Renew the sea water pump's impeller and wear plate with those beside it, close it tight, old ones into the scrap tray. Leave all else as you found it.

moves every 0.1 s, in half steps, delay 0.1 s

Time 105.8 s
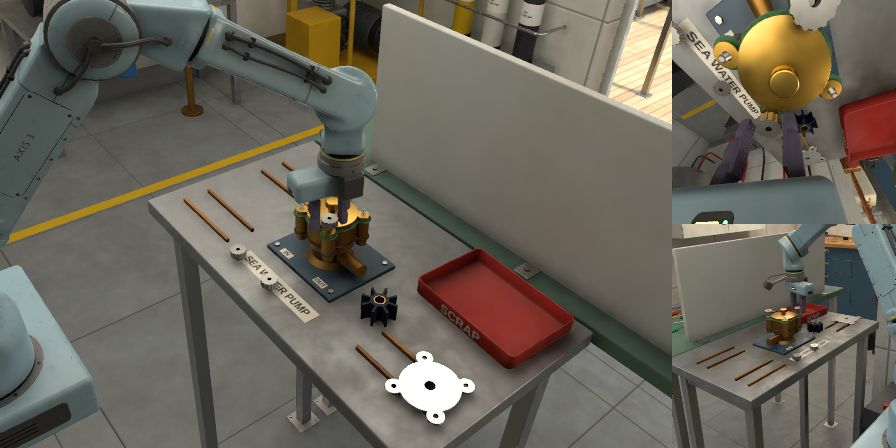C538 R505656451500600500598500522034e433573430

R497500483500610500500
R494500486500612500496
R489500490500612500500
R488500494500602500486
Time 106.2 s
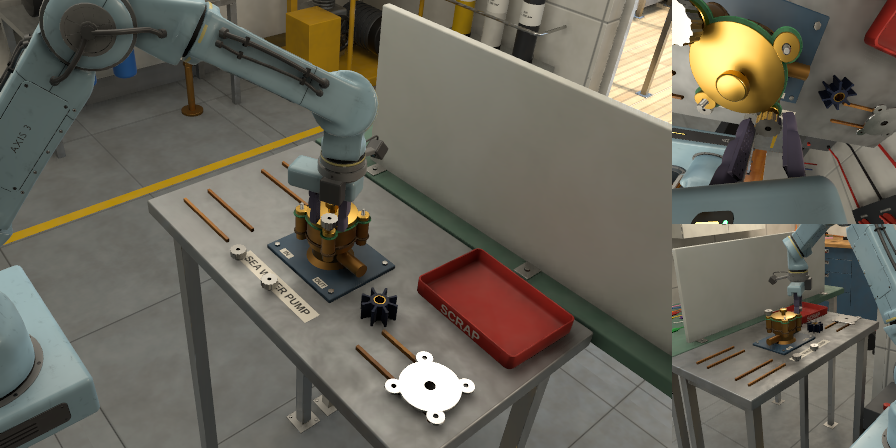C538 R504656448500600500581500442030e430573435

R491498495500564500500
R498498499501522498500
hold
R500498500500492500500
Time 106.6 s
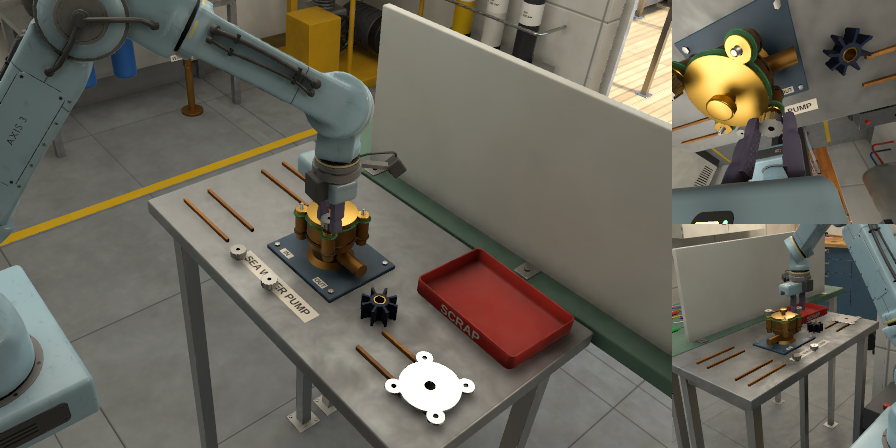C538 R503656448501600500552500415025e429572437

R503498504500452500490
R505498507500410500500e513500475
R506498510500392500500e515502471
R504498511498390499500e513502475
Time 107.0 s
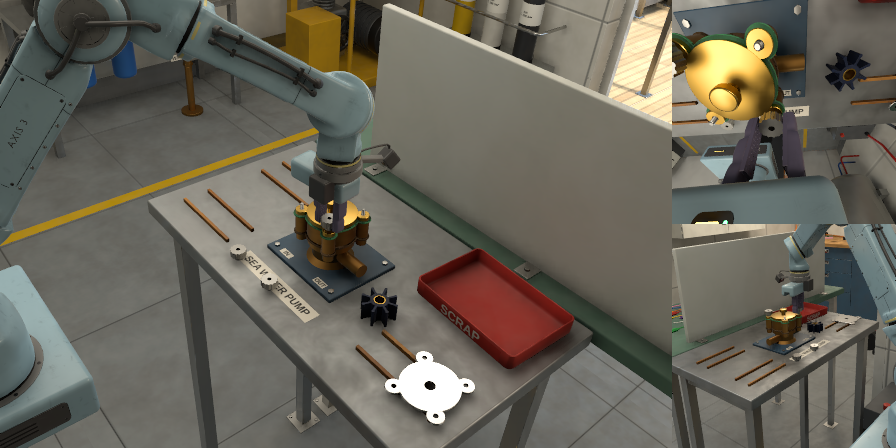C538 R504656449500600500585500447025e431573433

R501498512498390499500
R498498513500388500500
R496498512500388500500
R495498511500388500500
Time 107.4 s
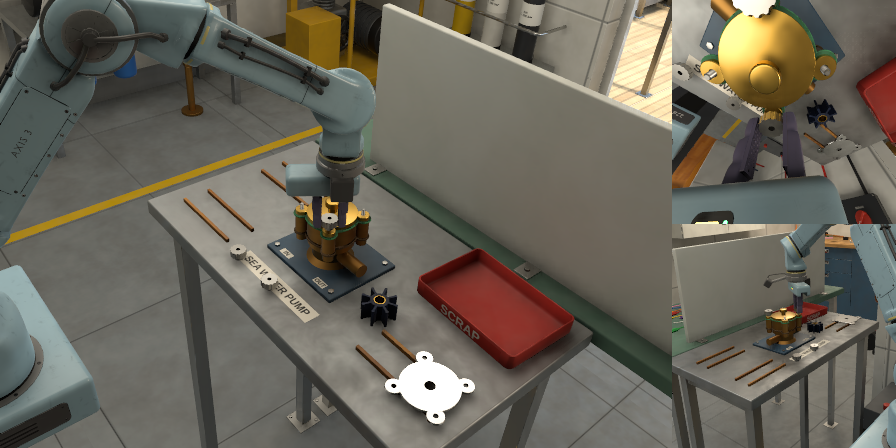C538 R504656451500600500596500529025e433573428

R491498509500390500500
R489498508500390500500
R488498505500390500500
R487498503500388500500e504498471
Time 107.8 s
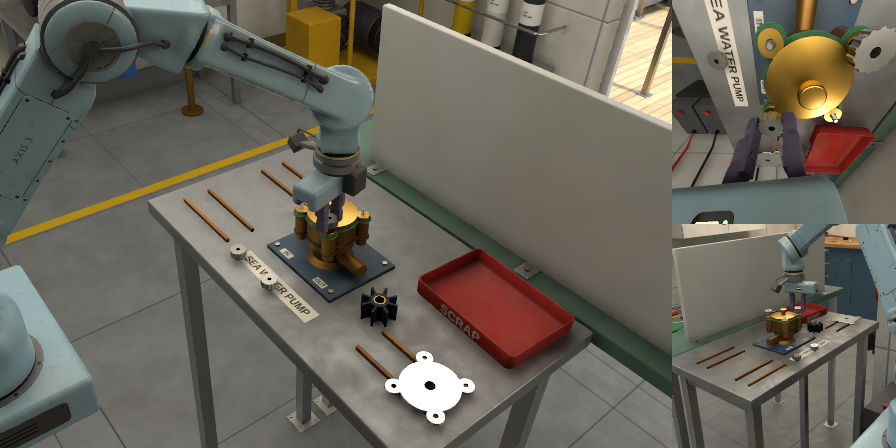C538 R503656453500600500542500591025e434573424

R488498501498388499500e505498469
R487498498498390499500
R489498495500392500500
R490498493500392500500
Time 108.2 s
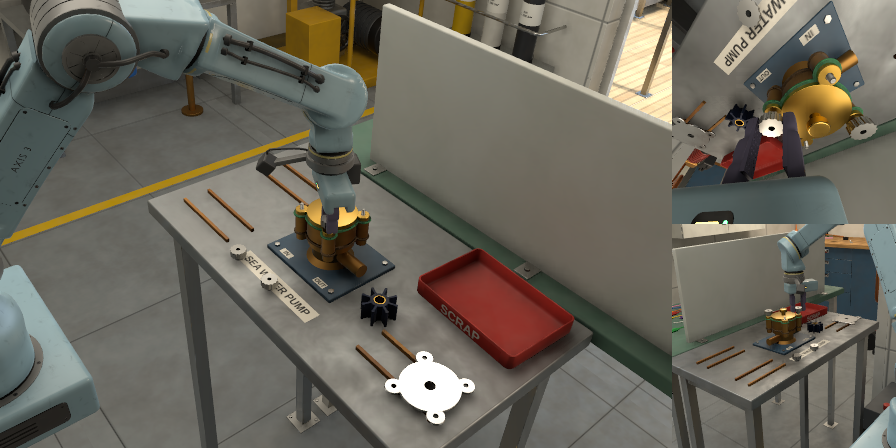C538 R500656453500600500459500591025e434572417

R491498491498394499500
R494498490500394500500
R496498489500396500500
R499498488500392500500
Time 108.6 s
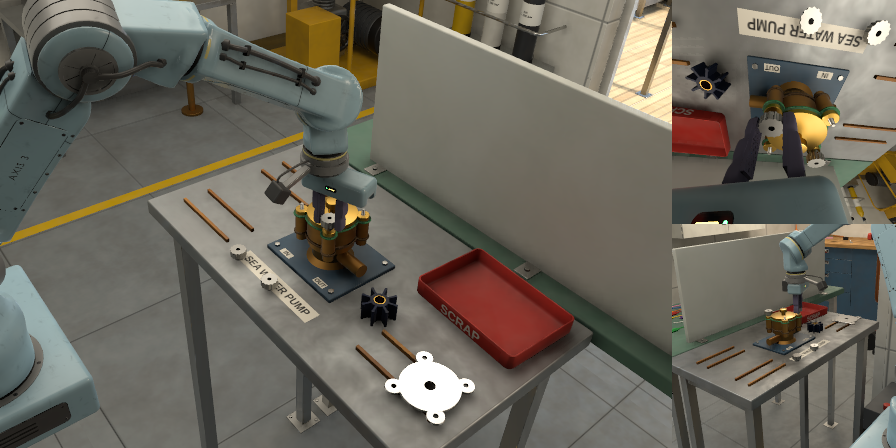C538 R498656452500600500405500533025e435573412

R501498489500394500500e508508466
R503498490500396500500e511510465
R505498489500398500500e511512470
R507500490500398500500e512512472
